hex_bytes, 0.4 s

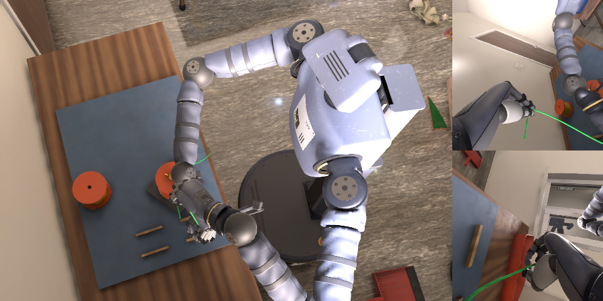R -69 1428 259, -31 59 -74, 92 -1 -40, 0, tips 17 40 106, 19 50 107, 7 45 63, -10 43 56, -22 42 51. L -110 1166 324, -62 78 4, 41 36 -84, 0, tips 16 -44 125, 24 -51 126, 7 -48 126, -10 -43 56, -22 -42 51. Base. Camera 2355, 1 93 36, 100 -1 0

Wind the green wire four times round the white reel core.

81281B7ED7F57F37EBFFF8008008008008008008008008008008008008008008008138107F0800800800FFF800800800800800800800800800800800800800800800800800800
